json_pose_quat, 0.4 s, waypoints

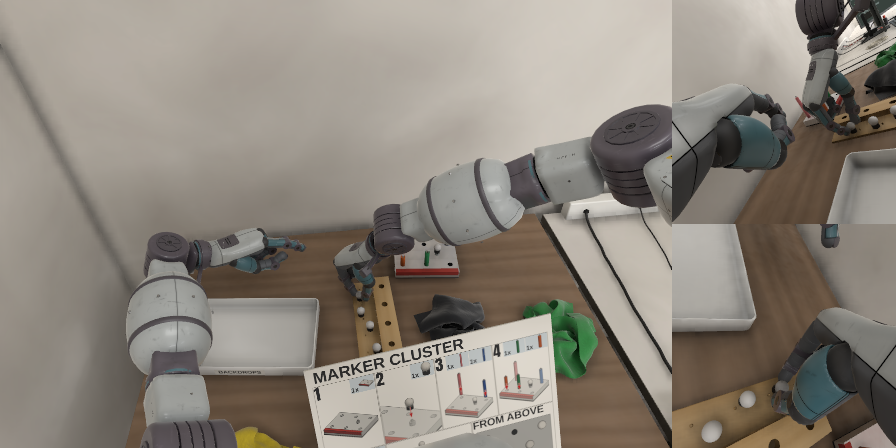R 763 61 33, -11 -9 -99, 81 57 -14, 3, tips 21 41 153, 24 75 154, 9 54 81. L 824 250 121, 16 -47 -87, -27 83 -49, 0, tips 44 -96 117, 40 -136 150, 8 -50 80. Base. Camera 28 240 931, 73 -14 -66, -24 -97 -6
{"right": {"position": [0.763, 0.061, 0.033], "rotation": [0.030, -0.462, -0.884, 0.066], "gripper": 0.003, "thumb": [0.021, 0.041, 0.153], "index": [0.024, 0.075, 0.154], "middle": [0.009, 0.054, 0.081]}, "left": {"position": [0.824, 0.250, 0.121], "rotation": [0.042, -0.154, 0.955, -0.252], "gripper": 0.000, "thumb": [0.044, -0.096, 0.117], "index": [0.040, -0.136, 0.150], "middle": [0.008, -0.050, 0.080]}, "base": [0.000, 0.000, 0.000]}

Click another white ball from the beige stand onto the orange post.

{"right": {"position": [0.763, 0.061, 0.042], "gripper": 0.000, "thumb": [0.023, 0.055, 0.149], "index": [0.026, 0.063, 0.150], "middle": [0.009, 0.055, 0.079]}, "left": {"thumb": [0.044, -0.095, 0.117]}}
